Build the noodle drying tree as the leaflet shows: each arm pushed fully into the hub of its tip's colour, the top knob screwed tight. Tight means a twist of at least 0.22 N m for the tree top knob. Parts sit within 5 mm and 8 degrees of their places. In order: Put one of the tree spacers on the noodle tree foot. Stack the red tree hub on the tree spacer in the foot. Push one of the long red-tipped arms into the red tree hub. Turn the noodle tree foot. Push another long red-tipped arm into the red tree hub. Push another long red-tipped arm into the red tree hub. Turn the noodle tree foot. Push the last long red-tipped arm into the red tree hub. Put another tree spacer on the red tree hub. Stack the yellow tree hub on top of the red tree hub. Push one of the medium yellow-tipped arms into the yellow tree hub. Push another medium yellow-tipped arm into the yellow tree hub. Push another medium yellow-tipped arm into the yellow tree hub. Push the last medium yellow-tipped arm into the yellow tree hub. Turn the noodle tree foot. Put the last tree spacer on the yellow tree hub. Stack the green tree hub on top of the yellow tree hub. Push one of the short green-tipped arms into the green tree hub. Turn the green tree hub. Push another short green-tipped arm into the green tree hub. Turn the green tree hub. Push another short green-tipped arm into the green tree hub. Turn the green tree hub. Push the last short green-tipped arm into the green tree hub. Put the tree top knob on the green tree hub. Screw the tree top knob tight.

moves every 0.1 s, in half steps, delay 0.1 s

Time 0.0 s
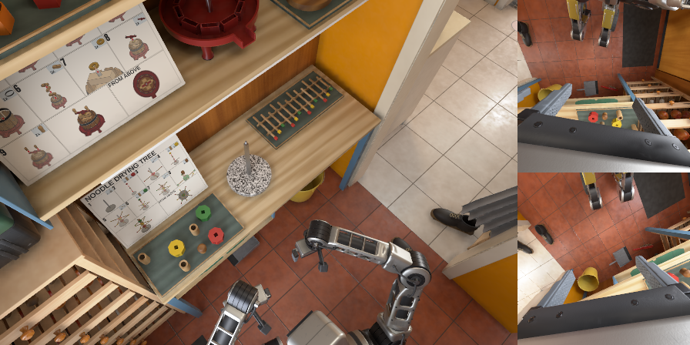C564 R540806329500600500409500459110e607764305 L488783283500600500409500459110e460762226

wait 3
R500502500e502494502 Le496494498
Re504488504 L500502500
L500502500
Re504486504 Le492488496
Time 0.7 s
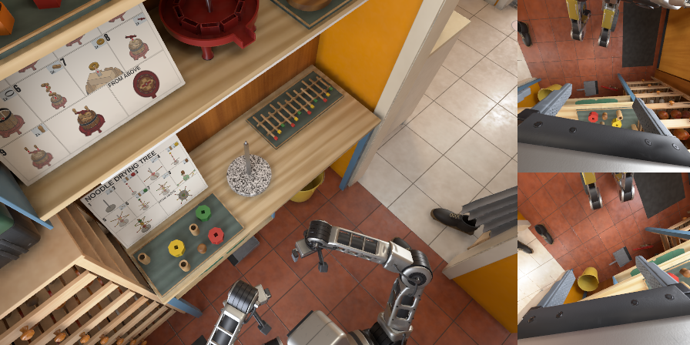C564 R540806329500600500409500459110e607763306 L488783283500600500409500459110e459761226

Re504480504 Le490482494
Re506478506 Le488480495
Re506478508 L500502500e488480495
Re504476506 Le488478495
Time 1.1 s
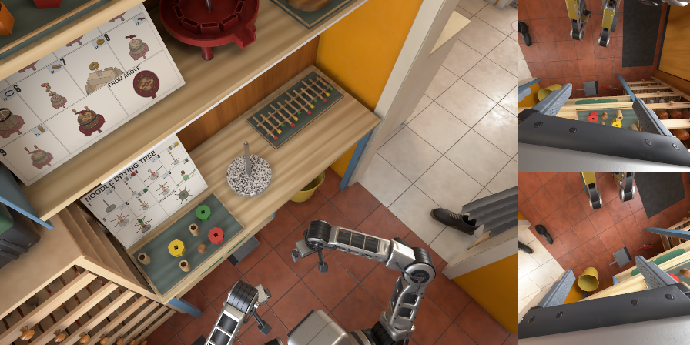C564 R540806329500600500409500459110e608759306 L488783283500600500409500459110e457758225

Re504472506 Le488476495
Re504470508 Le486474497
Re504470510 Le486472497
R500502500e504470510 Le486470497
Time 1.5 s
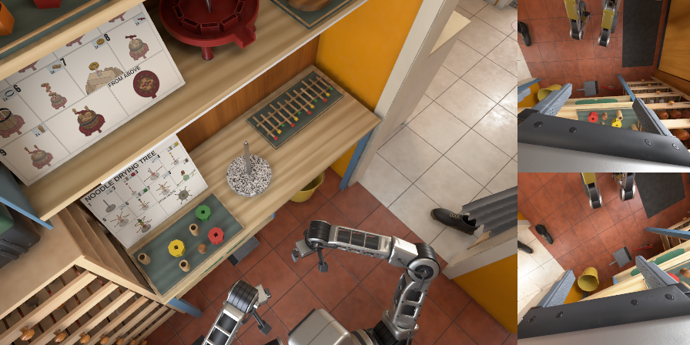C564 R540806329500600500409500459110e609752308 L488783283500600500409500459110e454751224

Re502468510 Le486470497
Re502466510 Le486470497
Re500466510 Le488468499
Re500466510 Le488468499
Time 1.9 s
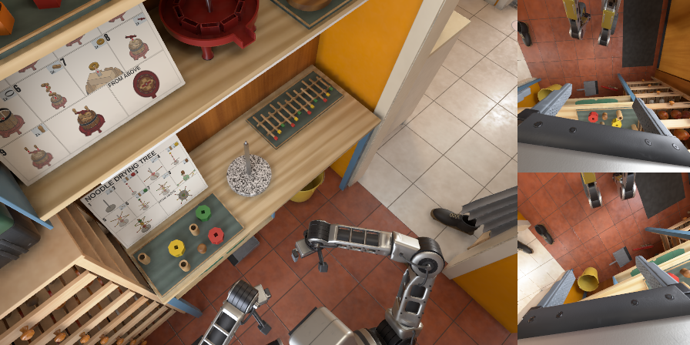C564 R540806329500600500409500459110e610746310 L488783283500600500409500459110e452746223

Re498466510 Le488468501
Re498466510 Le488468501
Re496468510 Le490468500
Re496470510 Le490470502
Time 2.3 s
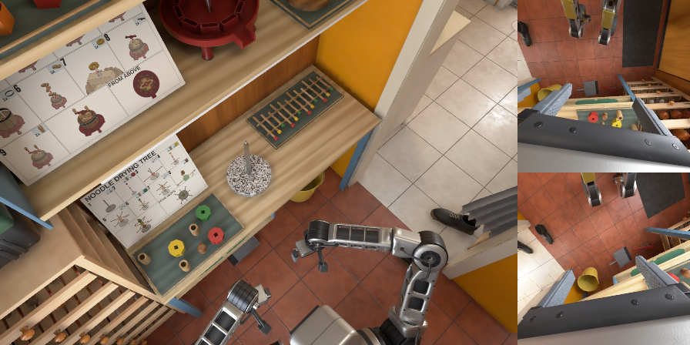C564 R540806329500600500409500459110e609739312 L488783283500600500409500459110e449738223

Re496470510 Le490470502
Re494468510 Le490468502
Re494468510 Le490468504
Re494468510 Le492468504
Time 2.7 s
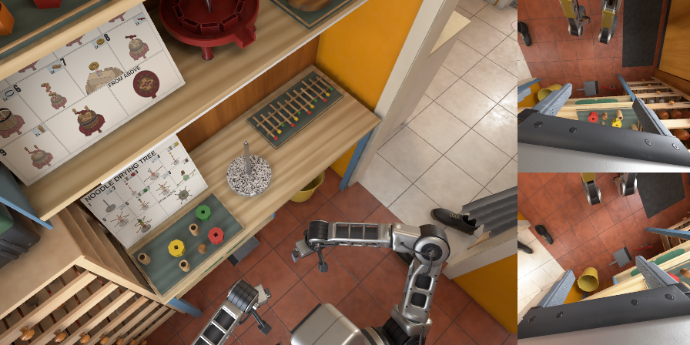C564 R540806329500600500409500459110e608730315 L488783283500600500409500459110e447730224

Re492470510 Le492468504
Re492470510 Le492468506
R500498500e490470510 Le492468506
Re490470510 Le494468506
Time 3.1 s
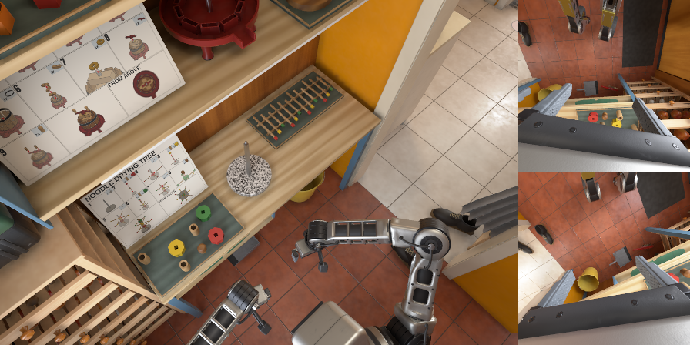C564 R540806329500600500409500459110e606724318 L488783283500600500409500459110e445723225

Re490470510 Le494468508
Re490474510 L500498500e494470508
Re492478508 Le496476506
Re494484504 Le498482506
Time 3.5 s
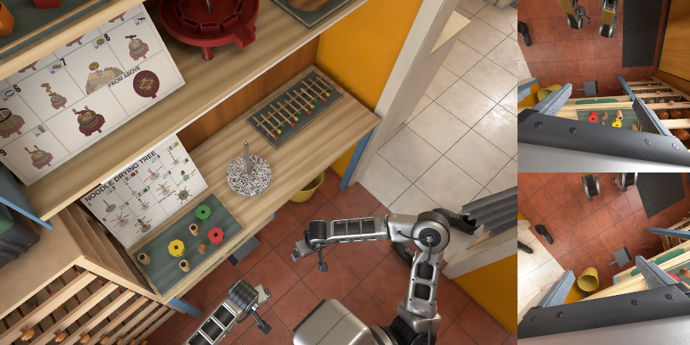C564 R540806329500600500409500459110e604719319 L488783283500600500409500459110e444718227

Re494486504 Le498486504
R500498500e496488504 Le498486504
Re498490502 L500498500
hold
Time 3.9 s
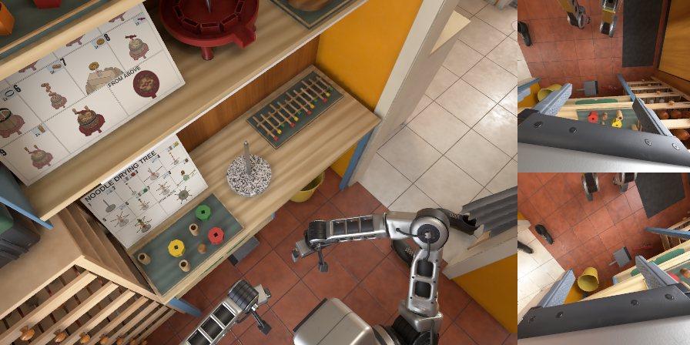C564 R540806329500600500409500459110e602716321 L488783283500600500409500459110e443714228

R500498500
R500498500
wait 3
L502500500500498498500
L508502502502496494500
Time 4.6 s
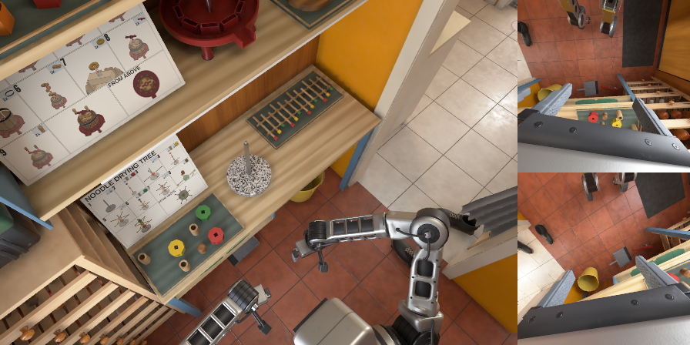C564 R540806329500600500409500459110e602715321 L488783283500600500409500459110e443714228

L512506503502494490500e484516507
L518508505501490484500e474528509
L520510507501486480500e472536507
L524510507501482476500e470544503
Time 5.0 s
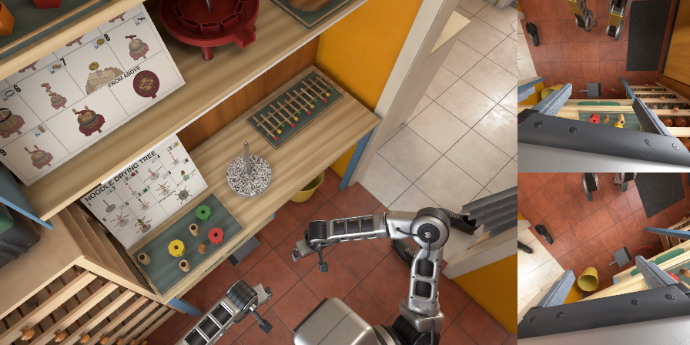C564 R540805329500600500409500459110e602715321 L491784284508600501411507455110e440717229

L526506509501478472500e466552500
L527504511501474468500e464560496
L525504511500468466500e464566492
L521502511498464464500e465570484
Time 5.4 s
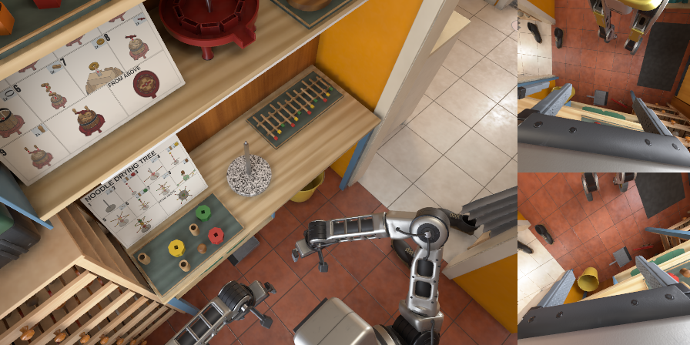C564 R540806329500600500409500459110e602715321 L496785286527596505423525441110e433728229

L513500513494460460500e469572475
L505498514492456460500e472574467
L495498516490452460500e476574459
L485498515488448463500e482568449
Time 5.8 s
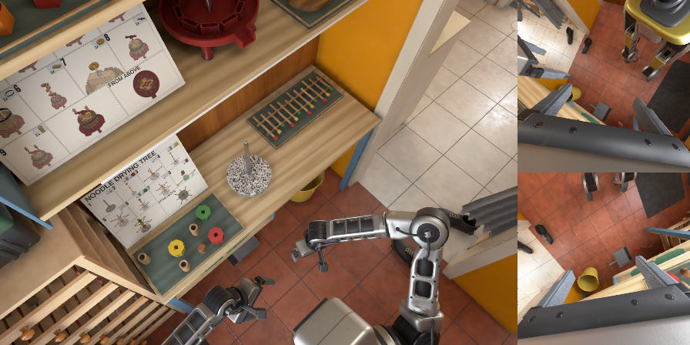C564 R540806329500600500409500459110e602715321 L499786289551585514454541421110e427743224

L475498513486446465500e489560444
L466502512486446467500e497552442
L458504510484446467500e501544436
L452506506483446471500e505532436
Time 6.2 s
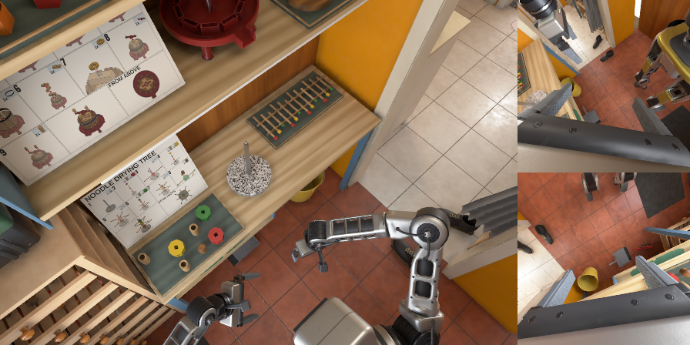C564 R540806329500600500409500459110e602715321 L494786292563571530501539408110e424757213

L448508504483448475500e509518436
L448510500483450477500e511510439
L448512496483454481500
L450512492485458485500
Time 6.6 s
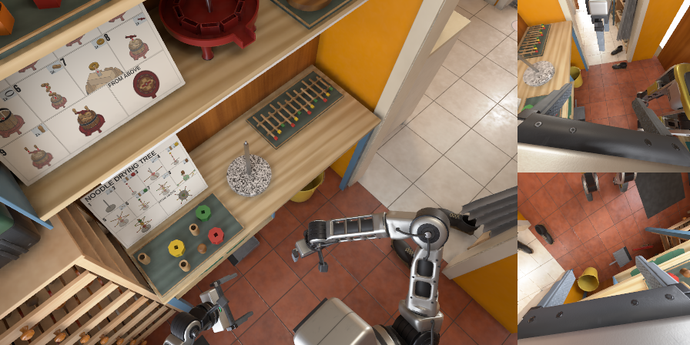C564 R540806329500600500409500459110e602715321 L483787292562563547544522413110e426762198

L454512492485462487500e516494453
Re498494500 L457510490485466489500e516484461
L464508492488472493500e516482467
L467510489490474494500
